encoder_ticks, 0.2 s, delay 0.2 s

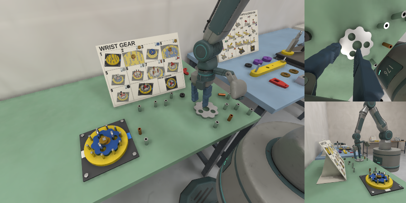R joints 13 30 132 -9 29 -93, 370 -95 52, -18 -3 -98, -98 3 18, 40. Torso joints 230. Camera 175 368 499, 57 -45 -69, -65 -76 -4
2193,2384,3548,1950,2373,986,40,230

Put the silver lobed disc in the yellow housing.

2217,2405,3547,1924,2354,999,40,230
